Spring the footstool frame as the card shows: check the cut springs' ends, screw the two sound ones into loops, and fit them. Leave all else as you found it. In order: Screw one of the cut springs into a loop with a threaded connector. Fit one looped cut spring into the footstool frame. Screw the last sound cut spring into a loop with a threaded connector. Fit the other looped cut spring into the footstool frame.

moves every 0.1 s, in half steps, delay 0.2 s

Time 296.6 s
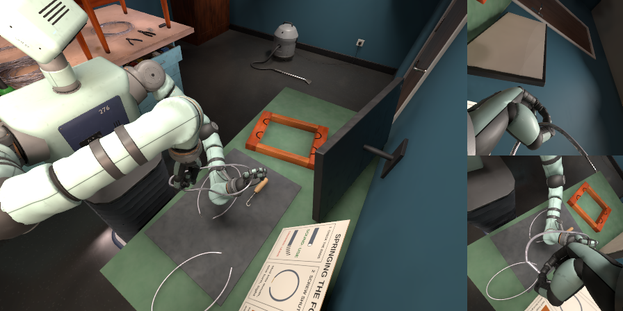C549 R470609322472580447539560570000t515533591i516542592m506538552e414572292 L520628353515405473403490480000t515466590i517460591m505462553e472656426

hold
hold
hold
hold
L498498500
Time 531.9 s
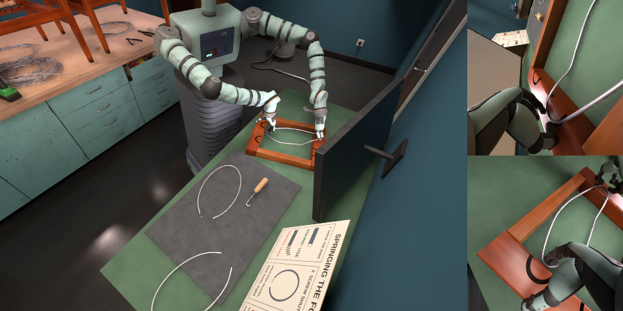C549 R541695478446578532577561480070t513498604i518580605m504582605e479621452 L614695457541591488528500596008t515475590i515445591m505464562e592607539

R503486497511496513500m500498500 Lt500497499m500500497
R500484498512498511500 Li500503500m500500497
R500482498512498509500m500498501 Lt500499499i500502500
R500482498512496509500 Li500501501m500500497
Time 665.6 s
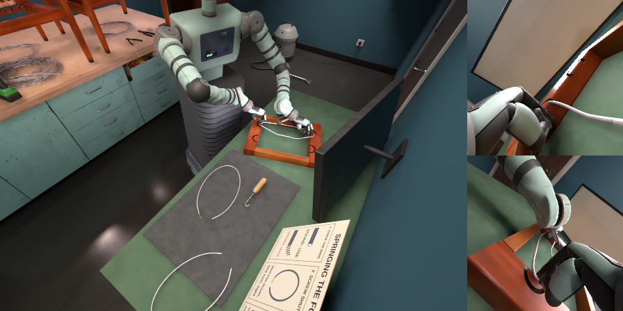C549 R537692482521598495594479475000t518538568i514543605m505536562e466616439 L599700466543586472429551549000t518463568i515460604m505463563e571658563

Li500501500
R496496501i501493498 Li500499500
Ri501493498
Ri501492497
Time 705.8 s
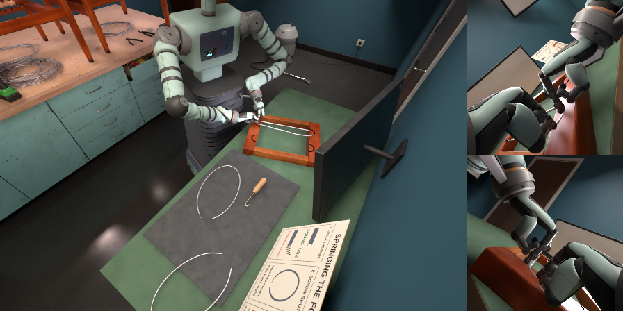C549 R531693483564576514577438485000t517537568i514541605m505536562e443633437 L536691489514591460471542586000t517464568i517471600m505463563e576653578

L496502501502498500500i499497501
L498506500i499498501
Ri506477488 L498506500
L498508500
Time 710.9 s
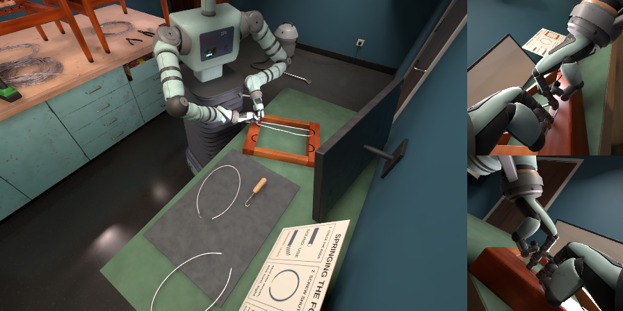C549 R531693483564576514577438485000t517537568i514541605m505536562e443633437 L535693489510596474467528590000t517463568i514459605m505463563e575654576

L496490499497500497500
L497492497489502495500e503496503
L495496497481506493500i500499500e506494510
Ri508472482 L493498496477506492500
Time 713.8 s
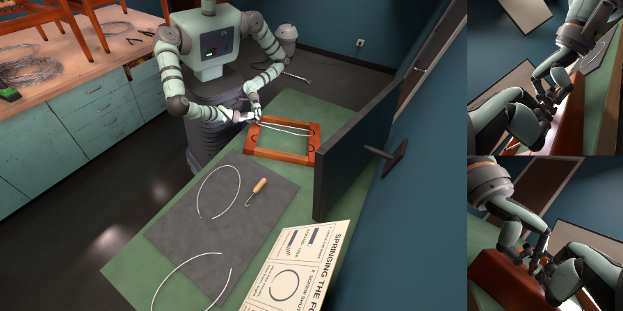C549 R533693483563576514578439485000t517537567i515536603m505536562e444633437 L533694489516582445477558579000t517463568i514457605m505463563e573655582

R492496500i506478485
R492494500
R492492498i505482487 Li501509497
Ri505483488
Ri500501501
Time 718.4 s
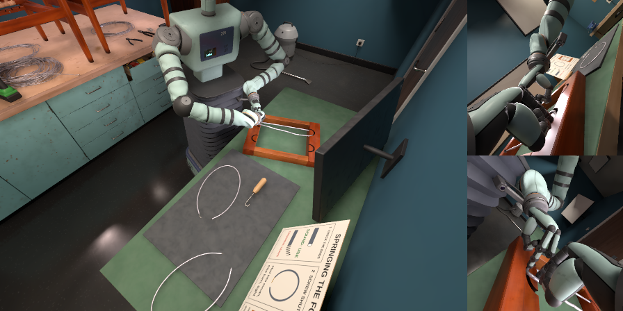C549 R537692481520594526555467576000t517537568i515541605m505536562e450635440 L533693488516582444478558578000t517463568i514458605m505463563e574655581

Li505519491
Ri500498499
hold
Ri500497499
R500498498
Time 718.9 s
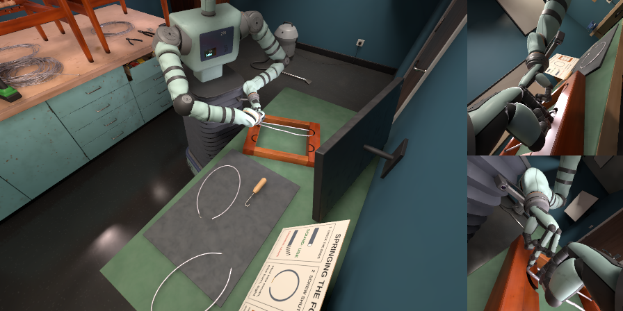C549 R536692481518595524556470577000t517537568i515542605m505536562e451633439 L533693488516582444478558578000t517463568i514459605m505463563e574655581

Ri500496499
hold
Ri500496499
hold
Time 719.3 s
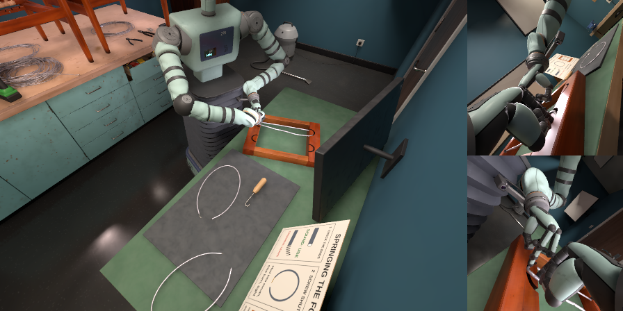C549 R536692481518595524556470577000t517537568i514541605m505536562e451633439 L533693488516582444478558578000t517463568i514459605m505463563e574655581

Ri500496499
hold
hold
hold
Li505518491
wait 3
Ri500498499 Li505518490
hold
Li505519490
R499498496498502501500i500499500
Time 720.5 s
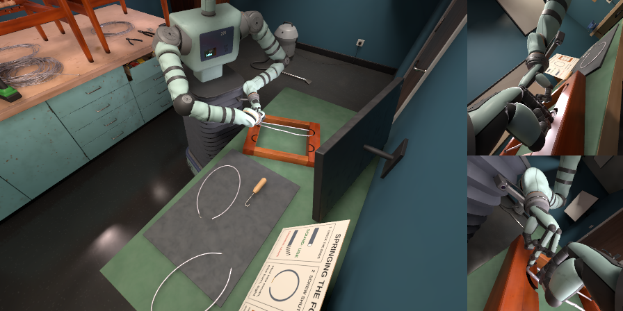C549 R536692481518595524556470577000t517537568i514540604m505536562e451633439 L533693488516582444478558578000t517463568i514459605m505463563e574655581

R498498493495502503500
R496498493495502505500
R494498490495504505500i500497499 L502520500
R495498488493504504500i501495498
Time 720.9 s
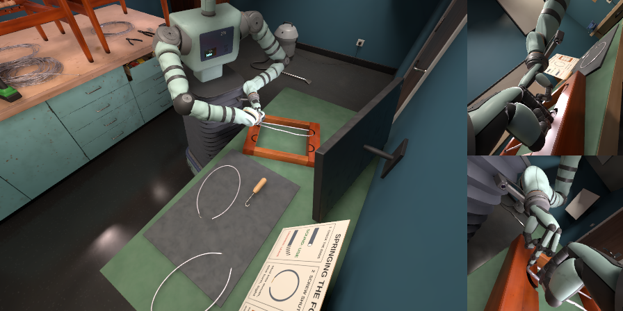C549 R536692480517596522557473577000t517537568i514542605m505536562e451632438 L533693488516581444478558578000t517463568i514459605m505463563e574655581

R497498489493502504500i501493498 Li505520489
R497498489495504505500i501491497
R495498488497506503500i501492497 L504520501i505521489
R495500488498506501500i502487496
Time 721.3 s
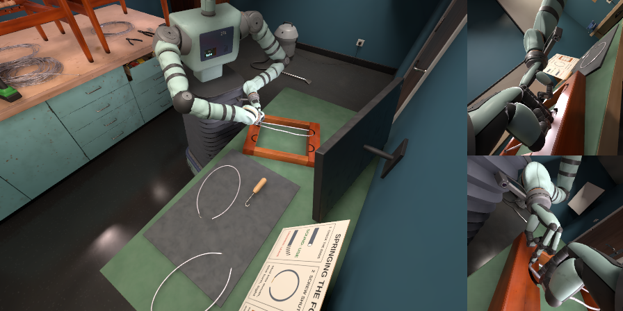C549 R535692479514598517560478577000t517537568i513547606m505536562e451629437 L533693488516581444478558578000t517463568i514459605m505463563e574655581

R495500488498506501500i502485495
R492498490497506503500i503483494
R493500488497506503500i503482494
R493500488498506501500i504480493 Li506521489
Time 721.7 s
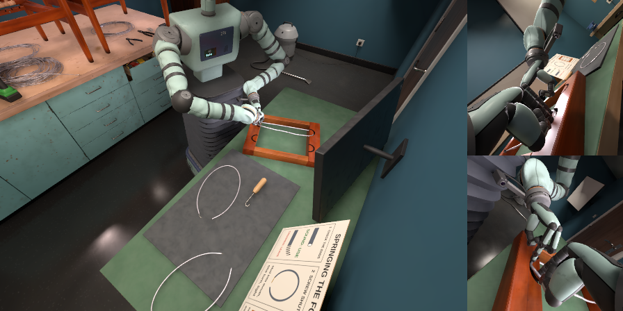C549 R534692478512598515564481574000t517537568i513550607m505536562e450626436 L533693488515582444478558578000t517463568i514459605m505463563e574655581

R492500490498508500500i504478492 L506520501
R492502490500508500500i504477492
R492502490500508500500i505476491 Li506521489
R492502492500508500500i505475490 L505522503
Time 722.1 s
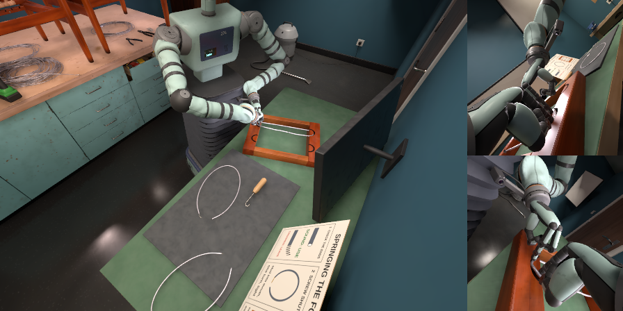C549 R533692477513598513568481571000t517537568i513551607m505536562e449626435 L533693488515582444478558578000t517463568i514459605m505463563e574655581

R492502492500508500500i505474490e486506497
R492502492500506500500i505473489e486506499
Ri506472488e492500498 L506520501
Ri506471487
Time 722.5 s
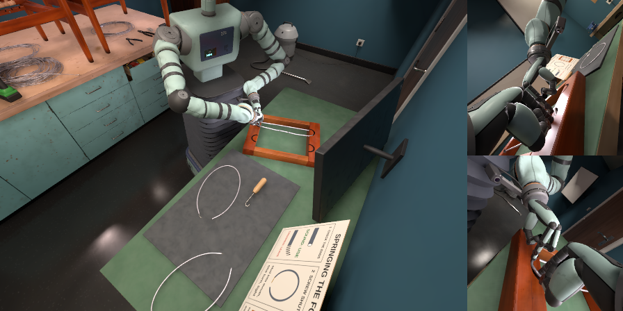C549 R533692477515598513571480567000t517537568i513550607m505536562e447626434 L533693488515582444478558578000t517463568i514459605m505463563e574655581

Ri506470487
Ri506469486 Li506522488
Ri507469485
hold
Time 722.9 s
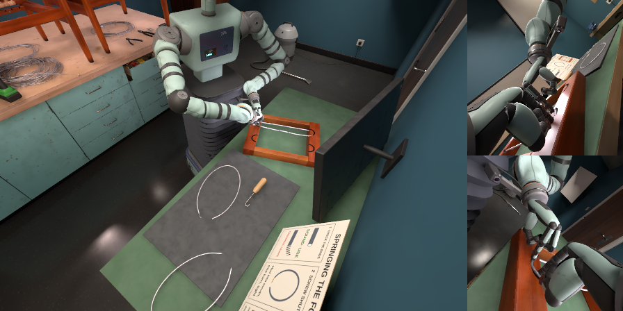C549 R533692477515598513572480567000t517537568i513548607m505536562e447626434 L533693488515582444478558578000t517463568i514459605m505463563e574655581

Ri507470485
Ri507469484
Ri507468483
Ri507468482
Ri507469483
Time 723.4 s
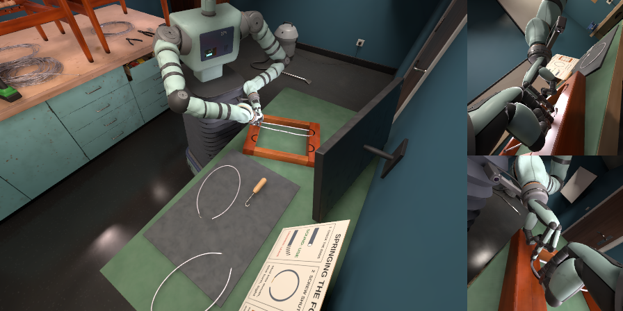C549 R533692477515598513572480567000t517537568i513546606m505536562e447626434 L533693488515582444478558578000t517463568i514459605m505463563e574655581

Ri507469483
Ri507469482
hold
Ri507468482 Li506522487
hold
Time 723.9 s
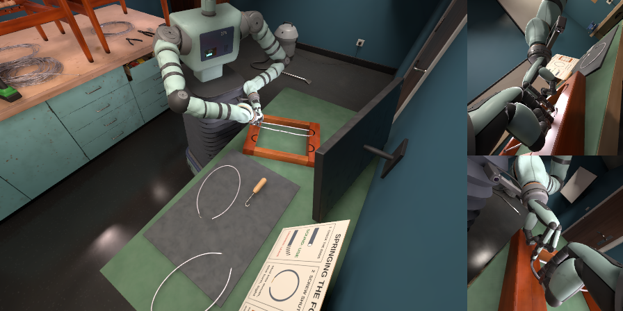C549 R533692478515598513572480567000t517537568i514545606m505536562e447626434 L533693488515582444478558578000t517463568i514459605m505463563e574655581

hold
Ri507468481 Li506522487
hold
hold
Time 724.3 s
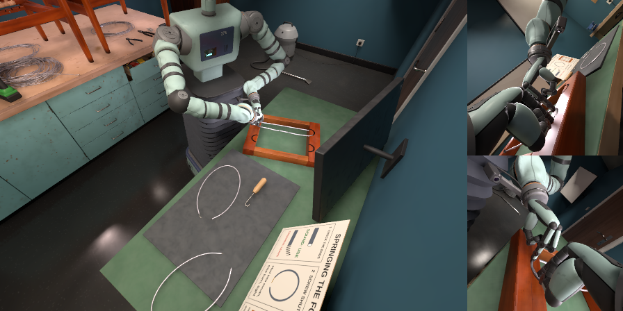C549 R533692478515598513572480567000t517537568i514544606m505536562e447626435 L533693488515581444478558578000t517463568i514459605m505463563e574655581

hold
Ri508468480 Li506523487
hold
hold
hold
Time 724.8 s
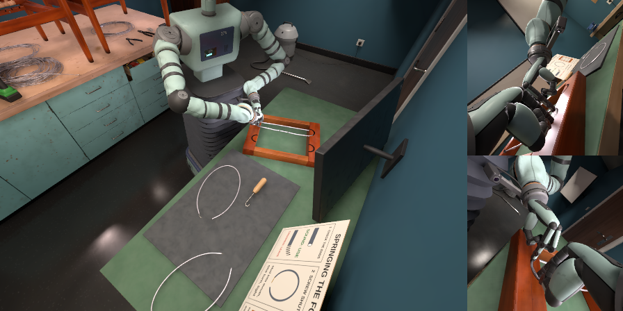C549 R533692478515598513572480567000t517537568i514544606m505536562e447626434 L533693488515581444478558578000t517463568i514459605m505463563e574655581

hold
hold
Li506524487
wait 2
Li506523486
hold
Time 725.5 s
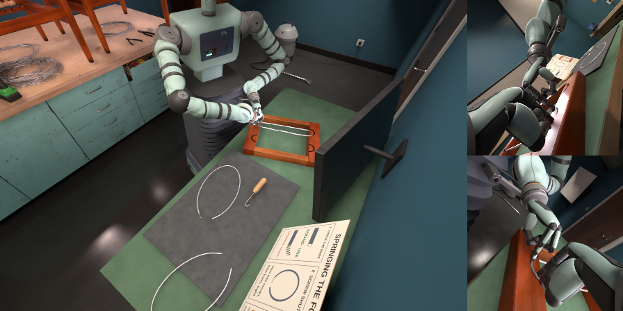C549 R533692478515598514572480567000t517537568i514543606m505536562e447626435 L533693488515581444477558578000t517463568i515461604m505463563e574655581

hold
Li506522487
hold
hold
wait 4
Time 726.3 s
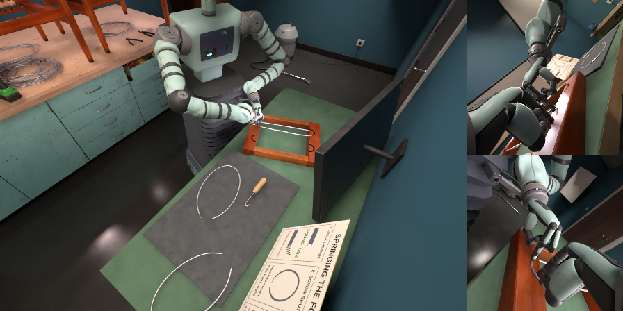C549 R533692478515598513572480567000t517537568i514543606m505536562e447626434 L533693488515581444477558578000t517463568i514460604m505463563e574655581

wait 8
Li506522488
hold
hold
Li505521488
Li506522488
R490504489502500500500 Li505521488
R490506489503500497500i507469480
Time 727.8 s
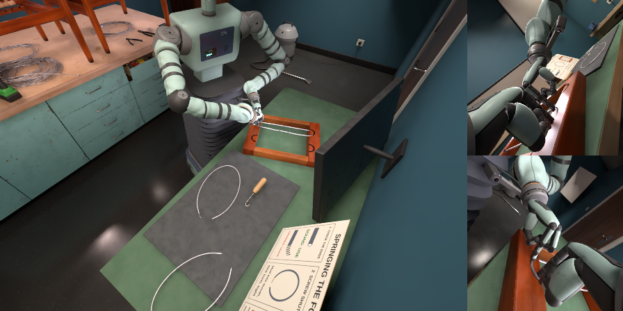C549 R533692478515598513572480567000t517537568i514543605m505536562e447626434 L533693488515582444477558578000t517463568i514460605m505463563e574655581

R492508490503500495500
R492510490505500495500
R490512489505500495500
R490514489505502495500i507470481
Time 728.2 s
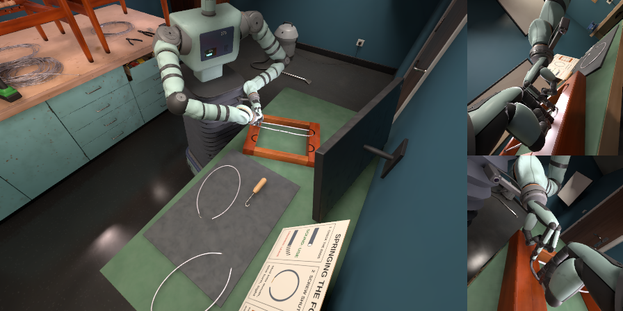C549 R533692478519597517571475566000t517537568i514542605m505536562e445629435 L533693488515581444478558578000t517463568i514459605m505463563e574655581

R492516490505502497500
R492516490505500497500 Li506522487
R492518490506498493500
R490518489506498491500
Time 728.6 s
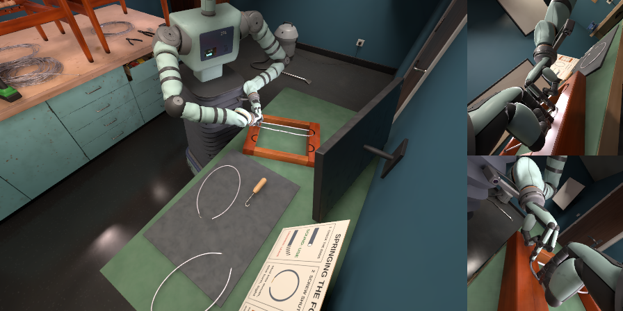C549 R533692478524595522570468564000t517537568i514541605m505536562e442633437 L533693488515581444478558578000t517463568i514459605m505463563e574655581

R491520487508500492500 Li506523487
R491520487508500492500
R491520487508500492500 Li506524486
R493520488508500492500 Li506524487
